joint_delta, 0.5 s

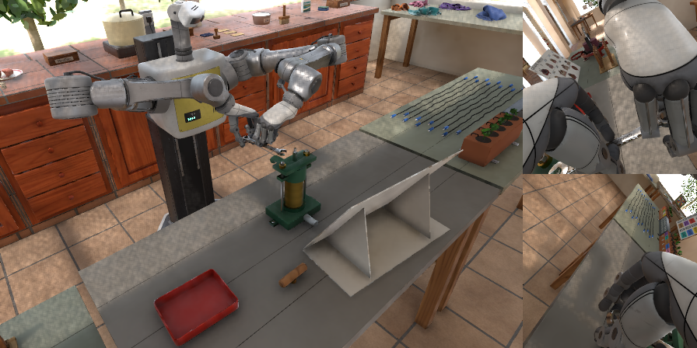R joints 102 68 -81 140 94 -42 7, 466 -42 202, 17 -1 -99, 4 100 0, 18, tips 16 33 134, 25 68 135, 7 67 136, -11 44 71. L joints 93 53 -70 111 121 -48 -8, 543 -36 217, -17 -18 -97, -12 98 -16, 0, tips 18 -39 122, 19 -61 124, 7 -49 68, -11 -46 60. Torso joints 595. Base. Camera 1269 -652 765, -63 53 -57, 65 76 -3

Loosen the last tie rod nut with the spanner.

R514471477503405494637501t500500500i500500499m500500500r500500500 L465427574378597341303499t500494498i501506497m500500500r500500500 B500500500
